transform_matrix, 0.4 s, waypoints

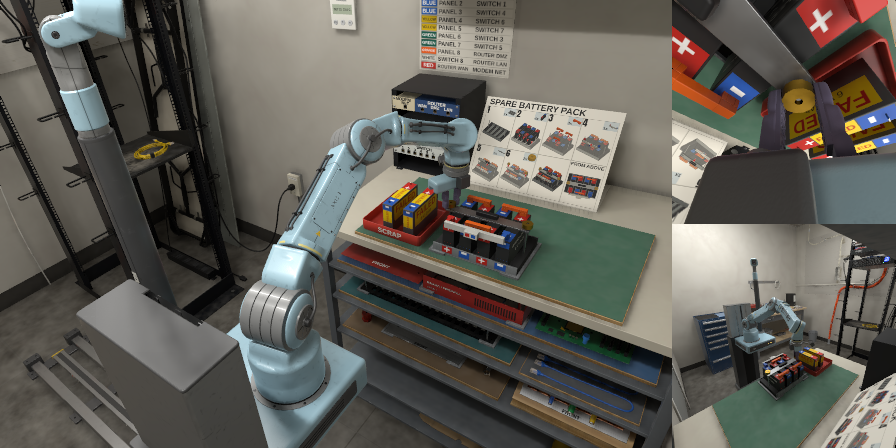R 717 -51 132, 0 0 -100, -88 48 0, 25. Base. Camera -374 -536 836, 64 54 -54, 60 -80 -9
matrix: -0.477 -0.879 0.001 0.717 -0.879 0.477 0.001 -0.051 -0.001 0.000 -1.000 0.132; gripper: 0.025
base: 0.000 0.000 0.000

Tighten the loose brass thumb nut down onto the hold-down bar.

matrix: -0.994 -0.110 0.000 0.708 -0.110 0.994 0.000 -0.059 0.000 0.000 -1.000 0.132; gripper: 0.000
